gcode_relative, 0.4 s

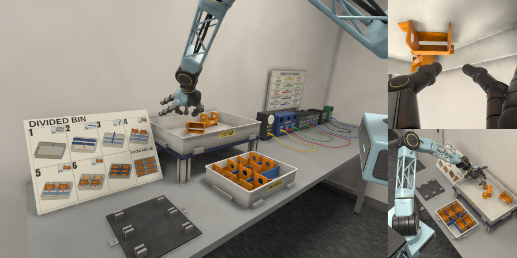R 833 -92 237, 43 -57 -70, 84 54 8, 38, tips 0 -32 176, 30 121 160, 0 29 178, -30 124 157. Camera 233 717 454, 54 -79 -28, -82 -58 4

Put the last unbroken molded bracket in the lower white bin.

G91 G1 X0.5 Y-1.9 Z-32.3 A0.0 B0.0 C-0.5 S21.5
M100 (thumb) 0.0 7.6 0.0
M100 (middle) 0.0 -7.4 0.0
